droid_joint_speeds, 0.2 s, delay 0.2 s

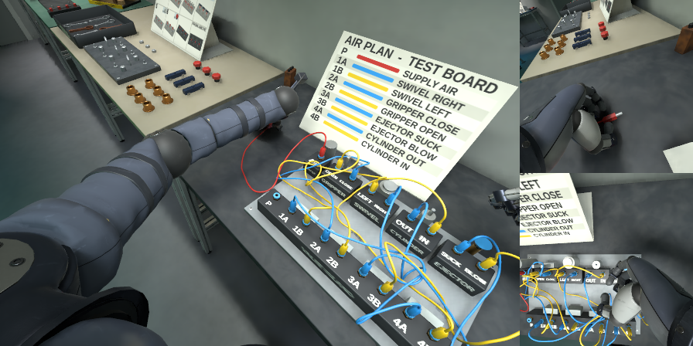R joints 73 60 -58 109 93 -88 106, 494 -196 183, -19 76 -63, 53 -46 -71, 7, tips 17 32 107, 18 63 107, 7 44 74, -10 40 66, -22 39 60. L joints 64 24 -63 57 20 -81 115, 742 299 -1, 36 -9 -93, -23 -97 0, 13, tips 17 -27 107, 17 -67 108, 6 -43 74, -10 -40 66, -21 -39 60. Torso joints 681. Base. Head 26 49. Camera 121 34 528, 59 29 -75, 44 -90 0

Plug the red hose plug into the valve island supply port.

[0.00, 0.00, 0.00, 0.00, 0.00, 0.00, 0.00, 0.93, 0.000, 0.000, 0.000, 0.000, 0.000, 0.000, 0.000, 0.000, 0.000, 0.000, 0.000, 0.000, 0.000, 0.000, 0.000, -0.03, -0.02, 0.00, -0.04, -0.02, 0.04, 0.01, 0.87, 0.000, 0.000, 0.000, 0.000, 0.000, 0.000, 0.000, 0.000, 0.000, 0.000, 0.000, 0.000, 0.000, 0.000, 0.000, 0.000, 0.000, 0.000, 0.00, 0.00, 0.00]
